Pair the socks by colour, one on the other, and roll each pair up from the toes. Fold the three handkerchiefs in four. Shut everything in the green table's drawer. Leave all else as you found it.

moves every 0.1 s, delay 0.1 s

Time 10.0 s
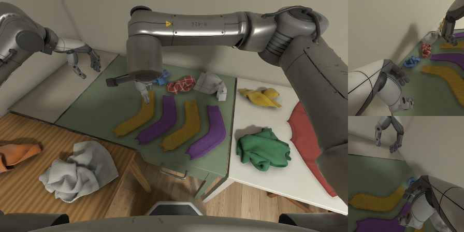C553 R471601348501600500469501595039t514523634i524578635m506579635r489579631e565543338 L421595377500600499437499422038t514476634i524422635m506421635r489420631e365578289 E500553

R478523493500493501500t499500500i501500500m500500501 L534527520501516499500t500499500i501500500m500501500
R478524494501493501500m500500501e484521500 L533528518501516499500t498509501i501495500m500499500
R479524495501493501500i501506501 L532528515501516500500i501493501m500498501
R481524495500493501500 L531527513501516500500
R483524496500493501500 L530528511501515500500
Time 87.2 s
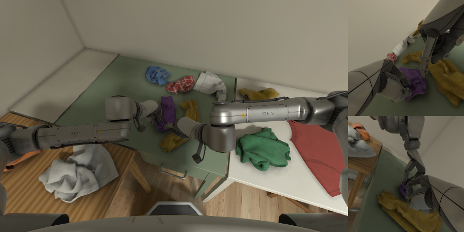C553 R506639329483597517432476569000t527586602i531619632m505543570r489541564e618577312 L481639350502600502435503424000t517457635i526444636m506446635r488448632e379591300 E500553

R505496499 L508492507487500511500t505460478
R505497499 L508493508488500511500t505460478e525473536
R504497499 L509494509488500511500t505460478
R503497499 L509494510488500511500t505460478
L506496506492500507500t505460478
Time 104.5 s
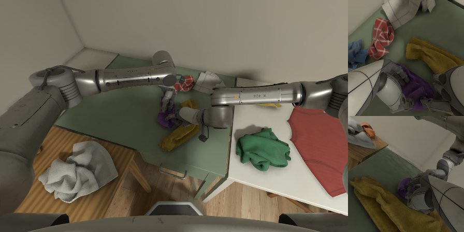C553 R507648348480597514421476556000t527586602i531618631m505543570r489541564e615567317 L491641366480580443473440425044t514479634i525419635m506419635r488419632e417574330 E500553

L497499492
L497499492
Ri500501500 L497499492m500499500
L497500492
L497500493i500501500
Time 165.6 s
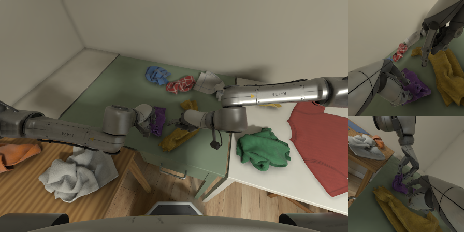C553 R511637335479597512416476549000t527586602i531619631m505543570r489541564e622559313 L475637344501600502462502407005t516466635i526445636m502444636r488450631e377574308 E500553

R498499503500498500500 L503494508483497507500t506456479m504514493e518469527
R499499504 L503495509483497507500t506456479
R499498504500498500500 L503495509483498506500t506456479
R499498504500498500500 L504496510483498506500t506456479
R498498504500498500500 L503497510484497506500t506456479
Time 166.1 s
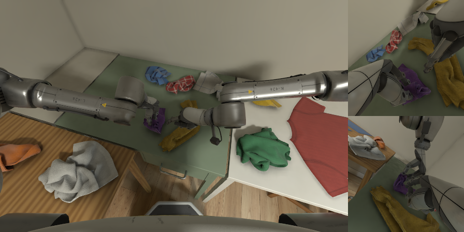C553 R510636337479597511415476546000t527586602i531619631m505543570r489541564e621556315 L476635347490595471468469411004t516465635i526445636m502445636r488450631e387560320 E500553

R498498504500498500500 L503499510484497506500t506456479
R499498503 L503501510484498506500t506456479
R499499503500499500500 L503502510485498505500t506456479
R499499504500498500500 L503504509486498504500t506456479m504514493
R498498503 L502507509486498504500t506456479
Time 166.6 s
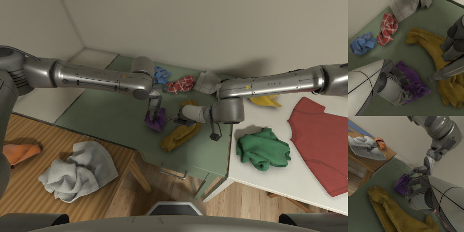C553 R509636340479597511413476543000t527586602i531619631m505543570r489541564e618552317 L477636352483581444476442422004t516465635i526445636m501445636r488450631e399555327 E500553

R498498502500499500500 L502509510486498505500t506456479
R499499502500499500500 L503510511486498505500t506456479
R500499502500499500500 L503511511486497505500t506456479
R499499501500499500500 L502510508488498504500t506456479i493524489e528508508
L501505504493499502500t506456479
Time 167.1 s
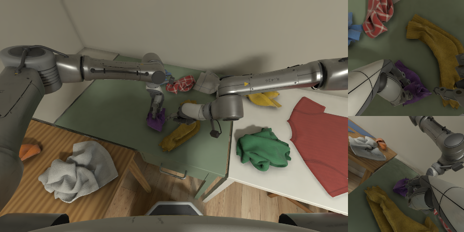C553 R509635341478597510412476542000t527586602i531619631m505543570r489541564e617549319 L479641356480563425484422439003t516465635i526445636m502445636r488450631e413559332 E500553

Lt506456479m504515492
Lt506455478
Lt506455478
Lt506455478m502516492
Lt506455478
Lt506454478i493523488
R499500499 Lt506454478
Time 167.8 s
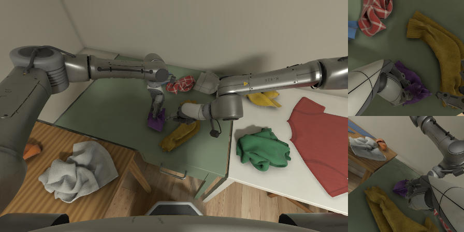C553 R509636341478597510412476542000t527586602i531619631m505543570r489541564e616549319 L479641357480561424485421441004t516466635i525447635m505445637r489449632e414560333 E500553

Lt506454478
Lt506454478
Lt506454478
Lt506454478
Lt506455478
Lt506455478
R495500500 Lt506455478
R485503501 Lt506455478
R480506501 Lt506455478
R481507501 Lt506455478
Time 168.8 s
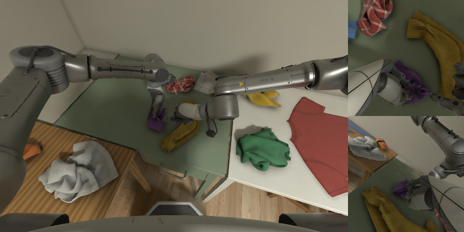C553 R504637342478597510412476542000t527586602i531619631m505543570r489541564e613553321 L479641357480561424485421441004t516465635i525447636m505445637r489449632e414560333 E500553

R486509501 Lt506455478
R491510501 Lt506455478
R495511501 Lt506455478
R497512501 Lt506455478
R498513501 Lt506455478
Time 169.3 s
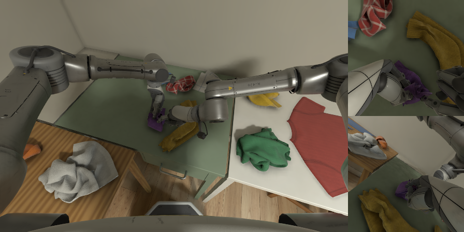C553 R499643343479597510412476542000t527586602i531619631m505543570r489541564e609559323 L479641357480561424485421441004t516465635i525447636m505445637r489449632e414560333 E500553

R499514502 Lt506455478
R500512502 Lt506455478
R500507500 Lt506455478
Lt506455478
Ri499499500 Lt506455478
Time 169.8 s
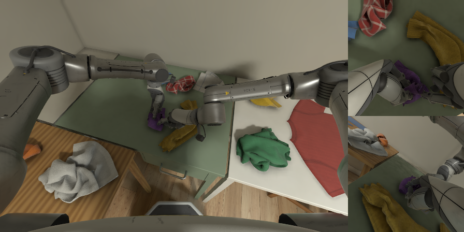C553 R499648344478597510412476541000t527586602i532620631m505543570r489541564e608563323 L479641357480561424485421440003t516465635i525446636m505445637r489449632e414560333 E500553

Ri499498500 Lt506455478
Lt506455478
Lt506456479i493522488m501515491r500499500
L500497498t503471489i497509496m501503496r500490501
Ri499499501 L499496498t499500498i500485501m502484500r500479502
L499496498t497520499i501469501m502474499r500471500
L499496498t496526499i500475499m501479498
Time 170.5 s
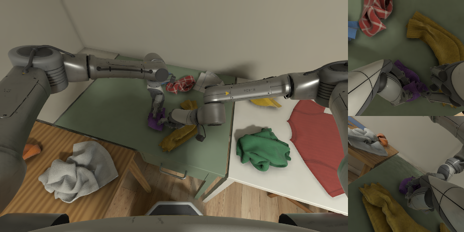C553 R499648344478597510412476542000t527586602i531618631m505543570r489541564e608563323 L479640357480561424485421441022t515468634i526430637m506429637r488428633e414559333 E500553

L500496498t497519499i498480497m501484498r500490499
Ri500501500 L500496498t499506499i498493498m501491499r500493499
Li499496499m501493500
Lt500499500
Lt500499501i500499501
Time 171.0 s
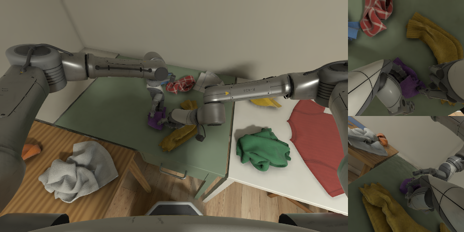C553 R499648344478597510412476542000t527586602i531619631m505543570r489541564e608563323 L479639356480561424485421441057t513486634i524412635m507413635r488413631e414558333 E500553

Lm500497501r500499500
hold
L500499500i501500500
L500496505
L501493510i500501500
L501491511m499499500
L501491508m500502500
